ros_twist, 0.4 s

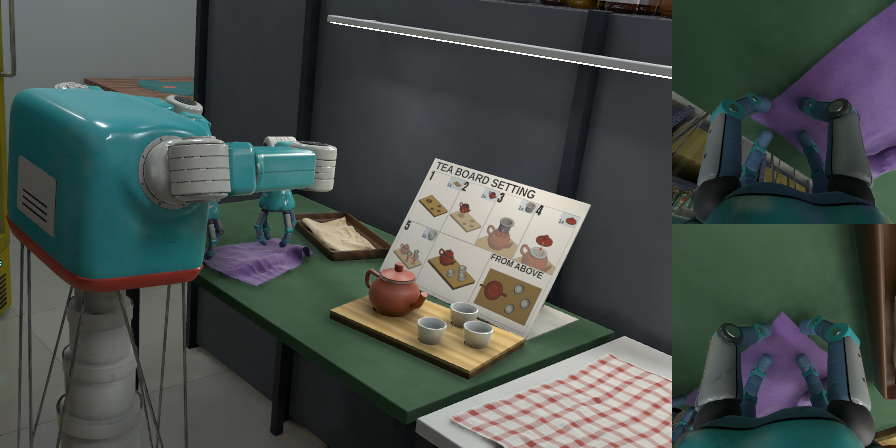R 466 72 13, 0 -1 -100, 4 -100 1, 42, tips 0 -27 123, 31 0 124, 0 29 123, -29 0 123. L 265 77 13, 1 -1 -100, 100 5 1, 44, tips 0 29 124, 28 0 123, 0 -28 123, -31 0 123. Base. Camera -584 -1384 628, 62 73 -30, 78 -62 9

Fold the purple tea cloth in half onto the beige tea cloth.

right_twist: {linear: {x: 0.001, y: -0.001, z: -0.004}, angular: {x: 0.00, y: 0.00, z: 0.00}}
right_gripper: {position: 0.016}
right_thumb: {thumb_x: 0.000, thumb_y: 0.015, thumb_z: 0.000}
right_index: {index_x: -0.021, index_y: 0.000, index_z: 0.000}
right_middle: {middle_x: 0.000, middle_y: -0.021, middle_z: 0.000}
right_ring: {ring_x: 0.021, ring_y: 0.000, ring_z: 0.001}
left_twist: {linear: {x: -0.001, y: 0.000, z: -0.002}, angular: {x: 0.00, y: 0.00, z: 0.00}}
left_gripper: {position: 0.019}
left_thumb: {thumb_x: 0.000, thumb_y: -0.019, thumb_z: -0.002}
left_index: {index_x: -0.021, index_y: 0.000, index_z: -0.004}
left_middle: {middle_x: 0.000, middle_y: 0.020, middle_z: -0.004}
left_ring: {ring_x: 0.005, ring_y: 0.000, ring_z: -0.003}
cmd_vel: {linear: {x: 0.000, y: 0.000}, angular: {z: 0.000}}
